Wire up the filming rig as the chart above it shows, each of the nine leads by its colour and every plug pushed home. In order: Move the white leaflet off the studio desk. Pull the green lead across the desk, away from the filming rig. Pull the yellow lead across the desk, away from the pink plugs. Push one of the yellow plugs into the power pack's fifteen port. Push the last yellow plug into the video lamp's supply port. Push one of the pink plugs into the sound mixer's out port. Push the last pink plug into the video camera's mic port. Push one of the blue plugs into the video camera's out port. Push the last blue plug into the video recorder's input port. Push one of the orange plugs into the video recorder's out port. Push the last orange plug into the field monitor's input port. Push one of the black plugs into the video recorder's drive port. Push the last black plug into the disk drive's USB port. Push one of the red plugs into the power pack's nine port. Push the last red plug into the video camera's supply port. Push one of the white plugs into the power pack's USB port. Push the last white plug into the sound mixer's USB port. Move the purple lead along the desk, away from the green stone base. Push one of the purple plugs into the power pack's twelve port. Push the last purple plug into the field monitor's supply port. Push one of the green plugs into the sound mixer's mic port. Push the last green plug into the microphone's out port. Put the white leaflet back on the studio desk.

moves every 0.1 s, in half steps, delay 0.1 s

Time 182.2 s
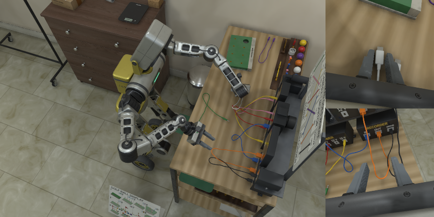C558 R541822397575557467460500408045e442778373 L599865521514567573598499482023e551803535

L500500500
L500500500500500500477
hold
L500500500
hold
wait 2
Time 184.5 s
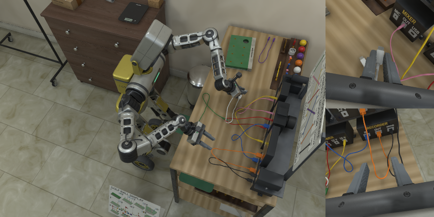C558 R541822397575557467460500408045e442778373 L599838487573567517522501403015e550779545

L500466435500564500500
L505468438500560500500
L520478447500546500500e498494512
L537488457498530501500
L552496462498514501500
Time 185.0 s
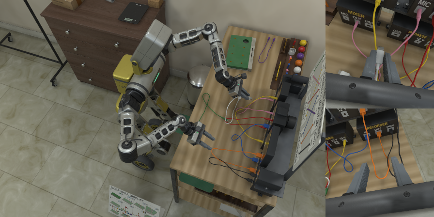C558 R541822397575557467460500408045e442778373 L601830470570567476467501406015e550776553

L564504466500504500500
L564516466
L557528464
L545544463
L532558461
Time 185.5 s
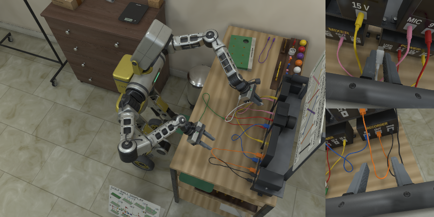C558 R541822397575557467460500408045e442778373 L616832460568567471461500408015e551782541

L515568462
L504570466e492538454
L499562477
L499552487500500500500
L499546496
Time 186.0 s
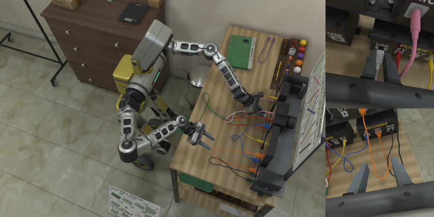C558 R541822397575557467460500408045e442778373 L621849451568567471461500408015e550793528

L499540498
L498524501
L500508500
hold
hold
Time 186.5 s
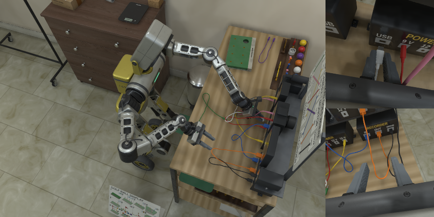C558 R541822397575557467460500408045e442778373 L621857450568567471461500408015e549798526

L507500495
L515500490
L517500489
L514500492
L513500495
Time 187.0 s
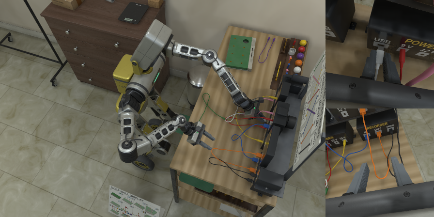C558 R541822397575557467460500408045e442778373 L623857448568567471461500408015e548800523

L515500494
L519500493
L520500492
L517500493
hold
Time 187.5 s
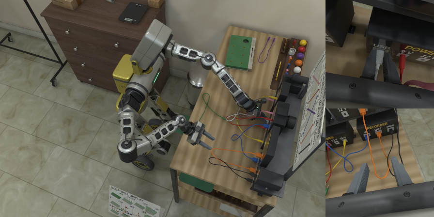C558 R540822398575557467460500408045e442778373 L626857447568568472461500408015e546802519

hold
L506500498
L500500500
hold
L500500500
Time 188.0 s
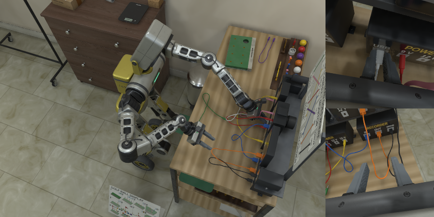C558 R541822397575557467460500408045e442778373 L626857447568567471461501408015e547802520

hold
hold
L500500500500500500510
hold
hold
L502500499
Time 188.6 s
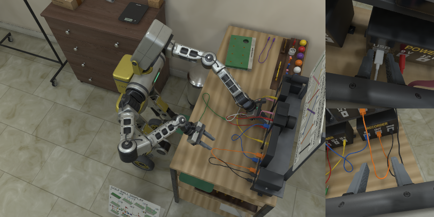C558 R541822397575557467460500408045e442778373 L626857447568567471461500408024e547802520

hold
hold
L494488502
L485464506
L484444515
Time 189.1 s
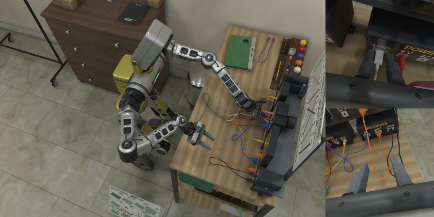C558 R541822397575557467460500408045e442778373 L625856447568567471461500408025e547801520

L488434524
L491432532
L488434535e508448546
L481438538
L471446540
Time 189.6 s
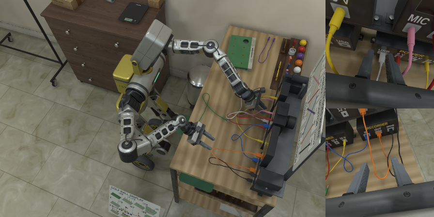C558 R541822397575557467460500408045e442778373 L622839454569567471461500408025e550788533

L457458539
L443476536
L435490530
L432496529500498500500
L443502531500488500520e495482526
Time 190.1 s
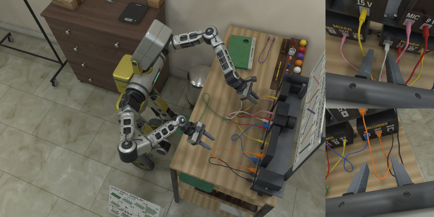C558 R541822397575557467460500408045e442778373 L609829464569567471460500408025e550778548

L463510532500472500500e497486497
L483520533501456502500e500498472
L494528535501442502500e502508450
L497530536500434500500e501512442
L497528536500434500500e499516438
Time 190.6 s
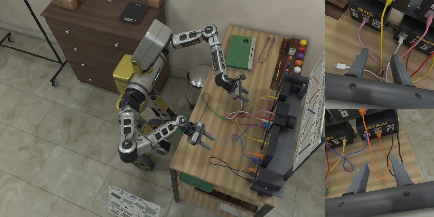C558 R541822397575557467460500408045e442778373 L600832474574567494491500400045e550776546

L497528536500434500500
L498528538500434500500
L496528538500434500500
L495528536502434499500
L494528535502436499500
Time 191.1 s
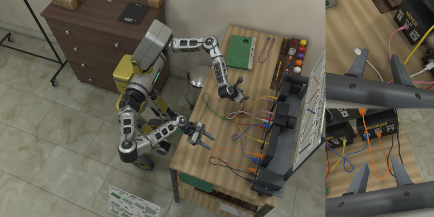C558 R541822397575557467460500408045e442778373 L599840484563567538552500415045e549783530

L494526535500436500500
L495522530500444500500
L495518521500458500500
L498512512500476500500
L500504504500490500500
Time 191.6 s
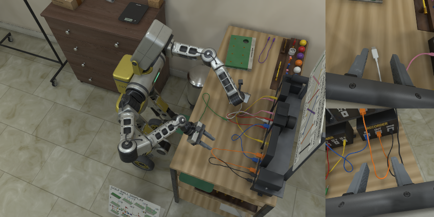C558 R541822397575557467460500408045e442778373 L597847492534567566589500454045e546794518

hold
hold
L509524516499498498485
L516550530499494498500
L517566532500492500500
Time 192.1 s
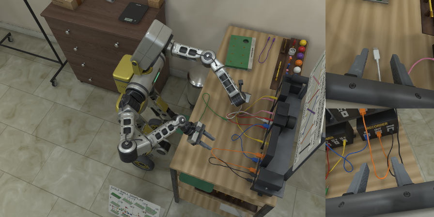C558 R541822397575557467460500408045e442778373 L598849494531567568591500459039e546796518

L512564525500494500500
L508552514
L504536505500498500500
L500518500
L500506500
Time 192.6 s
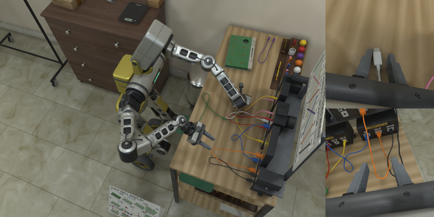C558 R541822397575557467460500408045e442778373 L601864500527567569593500464030e545805517

hold
L500500500500502500470
hold
L500500500500500500500
hold
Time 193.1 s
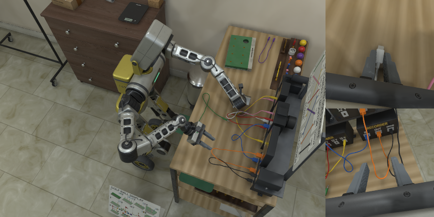C558 R541822397575557467460500408045e442778373 L601865500528567569593500463015e545805517

hold
hold
L497476493
L493450488500502500500
L486436491500514500500
L478434498500526500500
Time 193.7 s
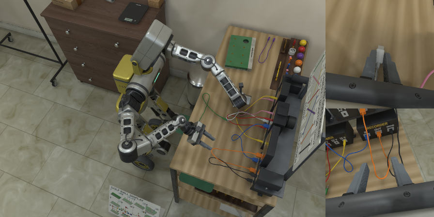C558 R541822397575557467460500408045e442778373 L600860498528567569593500463015e546802518

L475432503500540500500
L479432502501552502500
L497432486501560502500
L520432468501562502500
L538448459500562500500e495456536
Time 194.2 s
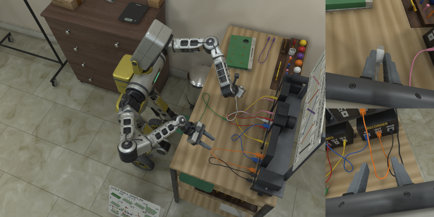C558 R541822397575557467460500408045e442778373 L596841497554567552570500428015e551784536

L546470458500564500500
L552506462500564500500
L558538466500564500500
L561558469500564500500
L560566472500564500500
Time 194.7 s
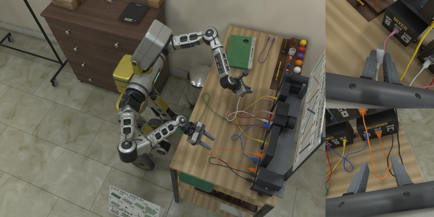C558 R541822397575557467460500408045e442778373 L608837486573567513517501401015e551780546

L558564473498562501500e506540532
L554562474498558501500e504534520
L549548476499542498500
L544534480499524498500
L540524482
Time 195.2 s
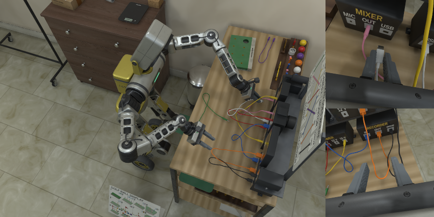C558 R541822397575557467460500408045e442778373 L624853479570567474465501406015e552790552

L539518484
L525512488
L509504496500500500500
hold
hold
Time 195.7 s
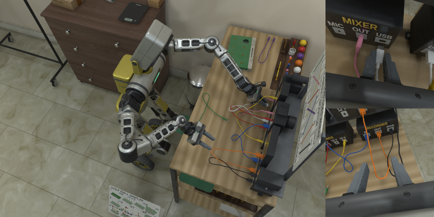C558 R541822397575557467460500408045e442778373 L631857475569567471461501408015e553795545

hold
hold
L509502494
L515502490
L517502489
L516500491
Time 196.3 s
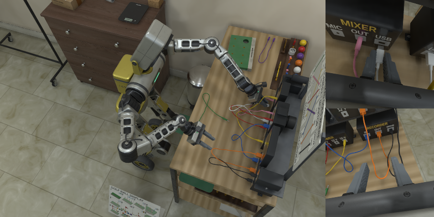C558 R541822397575557467460500408045e442778373 L633857474569567471461500408015e553796543

L513500495
L515500494
L519500493
L520500492
hold
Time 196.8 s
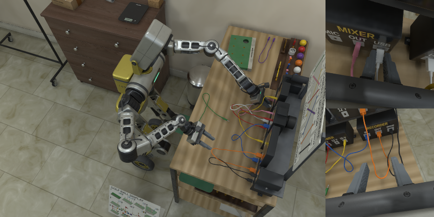C558 R540822398575557467460500408045e442778373 L636857473568567471461501408015e552798539

hold
hold
L506500498
L498502501
L496502501
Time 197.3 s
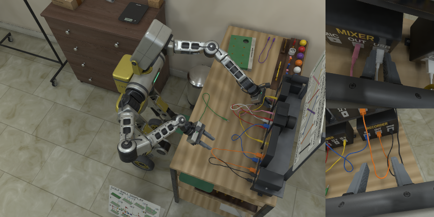C558 R541822397575557467460500408045e442778373 L636857473568567471461501408015e552798539

hold
L498500501
hold
hold
R491500478 L498500501501500502510
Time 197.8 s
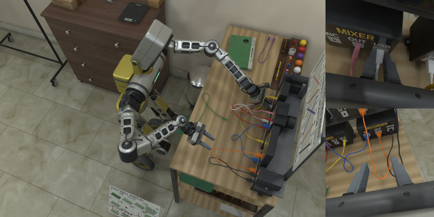C558 R541822397575557467460500408045e442778373 L636857473569566471461500408015e552798540

R480500456e451534489 L500500500501500502509
R477500449
R480502454 L498498501
R490500474 L484486509
R496500491 L467468515500500500540e503460540
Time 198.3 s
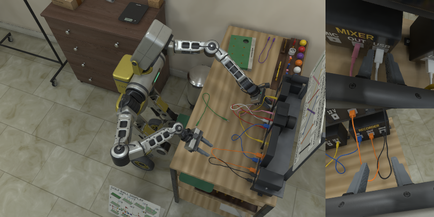C558 R537822387575557468460500408045e432784372 L636857473568567471460500408024e552798540

L452456521500496500540e500446548
L441450525501492502540
L431440532501486504513
L422430537500480504500
L425430545500478504500
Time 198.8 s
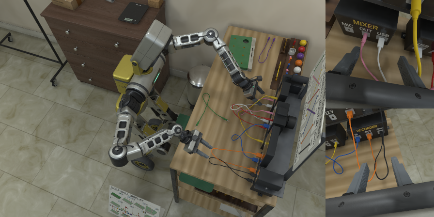C558 R536822386575557467460500408045e430785372 L622845479569568475466500406075e551784553

L440440554501478504500e482452546
L474464575501478504500e481468550
L505486595502478506500
L526502610500478506500
L537508614500478504500
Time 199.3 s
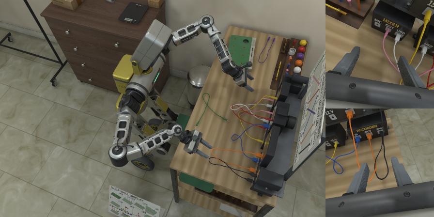C558 R536823386575557468460500408045e431785372 L611832497571570490486500401075e547775568

L540510617500478504500e480510558
L540510617501480504500e479508551
L540508617501480504500e480512547
L540508617500478504500e481512540
L541508615500478504500e482520537
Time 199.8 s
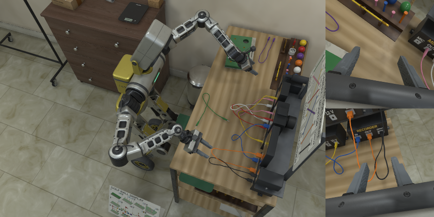C558 R536822386575557467460500408045e431785372 L622834529569573504506500400075e541779583

L539508616501478504500e485530534
L538510616501478504500e489528526
L540512611499478503500e494516513
L544528579499480503500
L549546543501482502500
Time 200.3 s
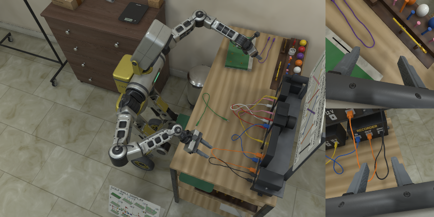C558 R536822386575557467460500408045e431785372 L633837561564575517526500404075e538785591

L543550511501484502500
R500500500 L532542494501488502500
L517522489
hold
L499500498499500498500
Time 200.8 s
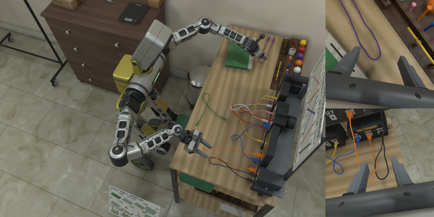C558 R536822386575557467460500408045e431785372 L642848566559577525538501408075e545789580

hold
hold
L518524502500500500460
L532550505500500500460
L531566503500500500460
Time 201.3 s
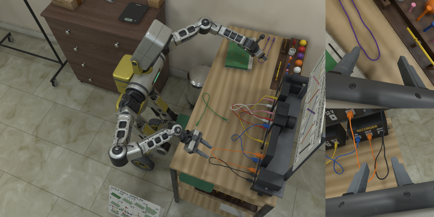C558 R536822386575557467460500408045e431785372 L644849566560576525538500408070e546791579

L524564501500500500478
L513552501
L504538500
L502518499
hold
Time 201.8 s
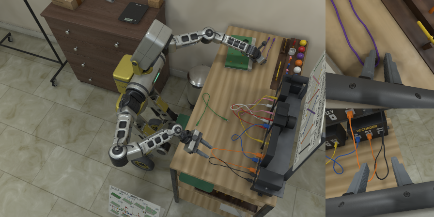C558 R536822386575557467460500408045e430785372 L649865567559577525538500408017e549801569

L500500500
L498502501500500500483
L500500500
hold
L500500500
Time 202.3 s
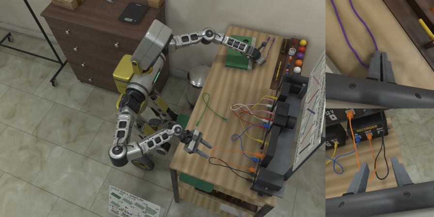C558 R536822386575557467460500408045e430785372 L649865567560576525538500408002e550801569

hold
hold
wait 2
L494482491
L489462478
L476452456
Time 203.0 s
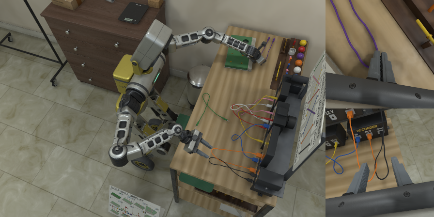C558 R536822386575557467460500408045e430785372 L648863565560576525538500408002e549800570

L463454433500502500500e496452512
L452468418500504500500
L446484412501504502500
L444496408501506502500
L443500406500506500500
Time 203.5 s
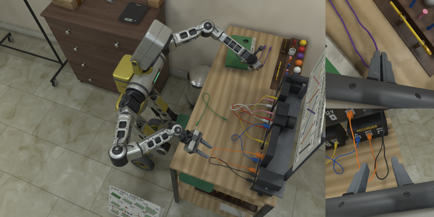C558 R536822386575557467460500408045e430785372 L637854545560576523536500407002e548790573

L440502410500508500500
L437502413500510500500
L431500418498512501500e504486483
L427500424498514501500e502482484
L422502428501516502500
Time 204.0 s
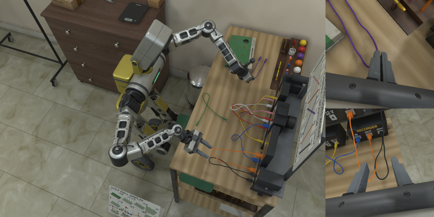C558 R536822386575557467460500408045e431785372 L619854521563576517527500404002e549786569

L417502432501518502500
L415500437500520500500
L412500440500520500500
L409502439501520502500e504488477
L408502437501518502500e506488465
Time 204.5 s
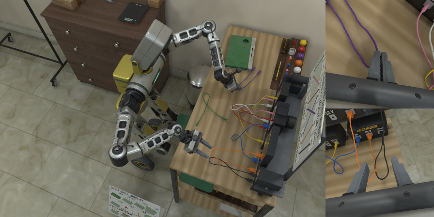C558 R536822386575557467460500408045e431785372 L595854503564576506509500400002e549784566

L412502436500516500500e507492452
L414502435500512500500
L417504432
L418504429
L421504426e497502406
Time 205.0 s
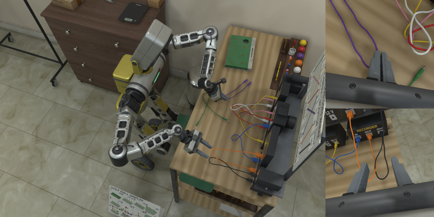C558 R536822386575557467460500408045e431785372 L571855485565576499498500400001e551782551

L424504427500498500500
L426510428500496500500
L430518433500496500500
L441526439498494501500
L451536446498494501500
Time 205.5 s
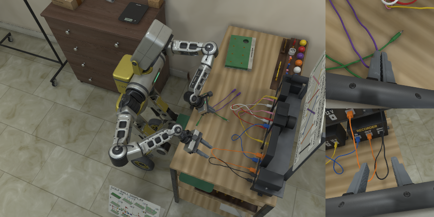C558 R536822386575557467460500408045e431785372 L551858465565576501501500400002e548786525

L462536459
L474530472
L488516485500500500500
hold
hold
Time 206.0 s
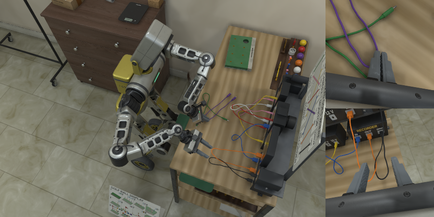C558 R536822386575557467460500408045e431785372 L544865457565576503504500400002e543794512

R513506527500492500530 L500500500500500500514
R527514558499482498500 L500496500
R544522588499472496500 L501474502e498476501
R552526609501466497500 L505450507500500500529e503460512
R555528618501464497500 L523442530499504498500e517458543
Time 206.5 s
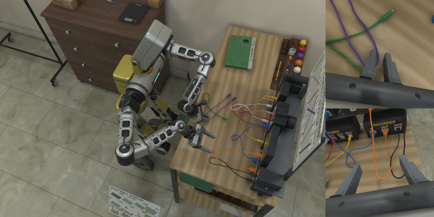C558 R543826401580556479475500403075e438783372 L544861457565576502504500400030e543792512

R557528622500462496500 L543446558500508496500
R555528622500462496500 L557452578500512494500
R554528620500462496500 L563460587499514492500
R556528620500462496500 L567464592499514492500
R556528620500462496500 L567466594499514492500e502468635
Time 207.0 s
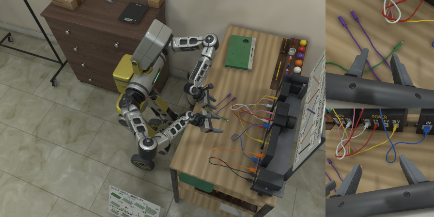C558 R558834434584553509510500401075e463782377 L557847476569573495494499400045e549780534

R556526620501462497500 L567464594499514492500e488476638
R554526619501462497500 L565464593499514492500e475486643
R555526618500462496500 L565464593499512492500e463498644
R555528616502464495500 L565464593499512492500e448510641
R554526614503464497500 L567464592499514492500e435526640
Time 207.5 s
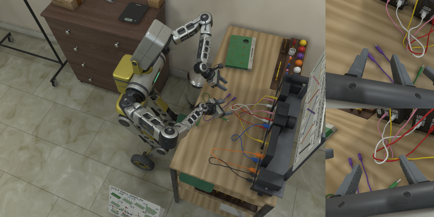C558 R574842467577551538545500411075e487787392 L575837501573567485480499402045e545775573

R550524609501464497500 L567466592499514492500e428552628
R541520587500472496500 L567464594499514492500e421556611
R528514560501482497500 L566466594499514492500e421548587
R516506528501490497500 L564464591498514490500e426544568
L560466586499512492500
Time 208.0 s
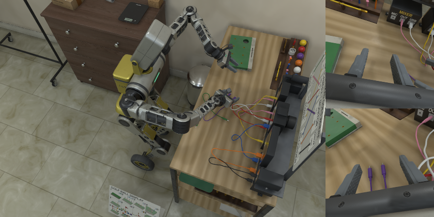C558 R584847491566549558566500425075e502789411 L593828527575561473467499406045e525787605

R502500499500500500500 L546472568500510494500
L534482547500508494500
L519490525
hold
hold
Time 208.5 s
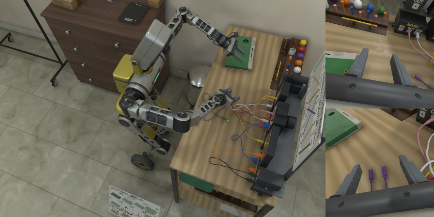C558 R584847491565548558566500425075e503789413 L603822541575557467460500408045e514794613

hold
hold
hold
R510526509500502500460
R519552516500504500460
R520564518500504500464
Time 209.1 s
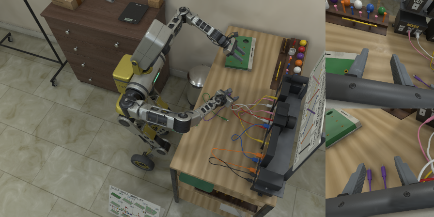C558 R586851492566549557566500425042e503792414 L603822540576557468461500408045e515794613

R516560513
R509550507
R503534503
R500518500
hold
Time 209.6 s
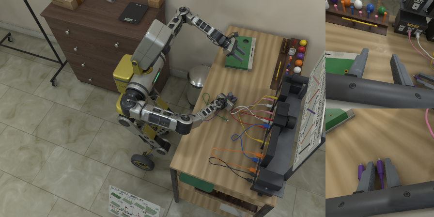C558 R589864495567548556564500424021e505805419 L603822540576557468461500408045e515794613

hold
R500500500500502500479
hold
hold
hold
